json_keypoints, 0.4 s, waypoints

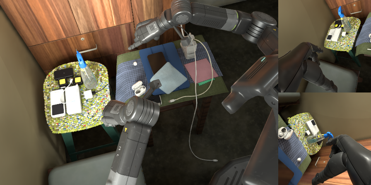R 722 -241 718, 40 -15 -90, 54 84 10, 72, tips 15 -12 123, 15 106 124, 6 44 75, -10 40 66, -21 39 60. L 601 97 763, 0 0 -100, -100 0 0, 72, tips 15 12 123, 15 -106 124, 6 -44 74, -10 -40 66, -21 -39 59. Camera 289 363 1633, 31 -38 -87, -85 -52 -8
{"right": {"points": [673.4, -223.1, 825.9, 697.0, -279.5, 712.9, 746.6, -202.7, 722.3], "thumb": [15.1, -12.3, 123.0], "index": [15.4, 105.5, 123.8], "middle": [5.9, 43.9, 74.7], "ring": [-10.1, 40.2, 66.5], "little": [-21.1, 39.3, 59.6]}, "left": {"points": [600.9, 96.9, 883.4, 554.6, 97.0, 763.5, 646.5, 97.2, 763.3], "thumb": [15.2, 12.3, 123.0], "index": [15.4, -105.6, 123.8], "middle": [6.1, -43.7, 74.2], "ring": [-10.1, -40.2, 66.2], "little": [-21.0, -39.1, 59.2]}}

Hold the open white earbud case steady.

{"right": {"points": [679.2, -246.4, 828.1, 649.2, -277.2, 707.1, 714.2, -212.7, 709.2], "thumb": [14.9, -12.0, 123.1], "index": [15.7, 105.6, 124.2], "middle": [5.8, 43.0, 75.2], "ring": [-10.2, 40.2, 66.6], "little": [-20.8, 39.3, 59.5]}, "left": {"points": [600.8, 96.9, 883.2, 554.8, 97.0, 763.3, 646.3, 97.1, 763.1], "thumb": [15.1, 12.0, 123.1], "index": [15.6, -105.7, 124.2], "middle": [6.1, -43.7, 74.0], "ring": [-10.2, -40.5, 66.1], "little": [-20.7, -39.0, 59.2]}}
